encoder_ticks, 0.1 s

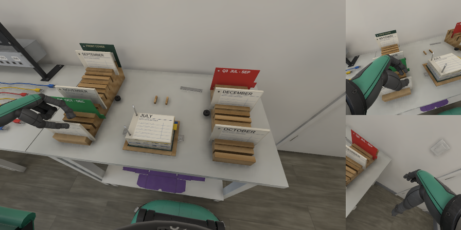R joints 116 105 -84 126 -93 76 -159, 404 -404 258, 1 1 -100, 100 0 1, 96, tips 15 -12 123, 21 106 124, 4 106 125, -13 107 122, -28 104 102. L joints 93 133 -99 138 113 -32 -1, 328 353 135, 14 -48 -87, -99 -7 -12, 17, tips 15 -31 125, 24 -63 125, 6 -63 125, -10 -40 66, -22 -39 59. Torso joints 223. Base. Head 8 45. Camera 143 11 464, 59 10 -80, 14 -99 -2
3366,3246,1096,3482,991,2911,245,96,15,-12,123,21,106,124,4,106,125,-13,107,122,-28,104,102,3111,3564,921,3623,3330,1681,2040,17,15,-31,125,24,-63,125,6,-63,125,-10,-40,66,-22,-39,59,223,0,0,2048,2138,2560

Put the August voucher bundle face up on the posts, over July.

3365,3246,1094,3482,990,2910,245,96,15,-12,123,21,106,124,4,106,125,-13,107,122,-28,104,102,3130,3554,884,3609,3319,1684,2024,17,15,-31,125,24,-63,125,6,-63,125,-10,-40,65,-21,-39,59,224,0,0,2048,2139,2559
